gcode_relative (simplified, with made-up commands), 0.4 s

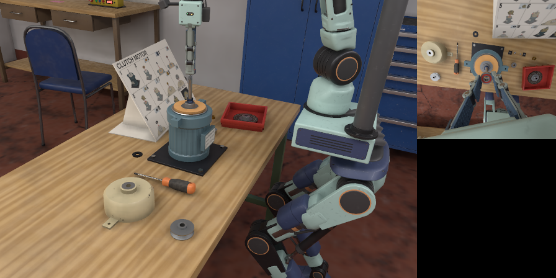R 421 207 305, 0 0 -100, 37 -93 0, 29. Base. Camera -41 1136 606, 35 -82 -46, -91 -41 4

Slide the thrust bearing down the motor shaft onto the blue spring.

G91 G1 X0.3 Y0.0 Z-15.3 A0.0 B0.0 C0.0 S0.2
